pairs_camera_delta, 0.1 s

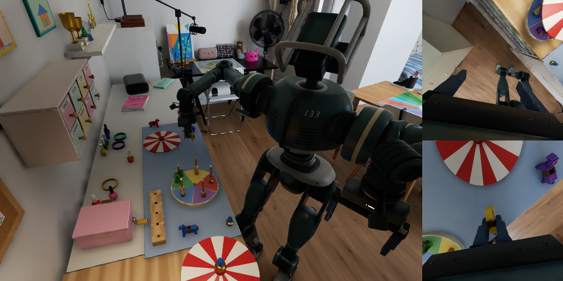R -111 -31 1158, 2 81 59, 34 -56 76, 16. L 329 206 528, 1 82 58, -70 -41 58, 110. Base. Camera 744, -1 -82 -58

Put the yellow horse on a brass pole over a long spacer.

R: position x=-2 y=+9 z=-51 rotation rx=-0.5 ry=-3.8 rz=-2.4 grip=-16 | L: position x=+0 y=+0 z=+0 | base forward=+0 left=+0 turn_left=+0.0
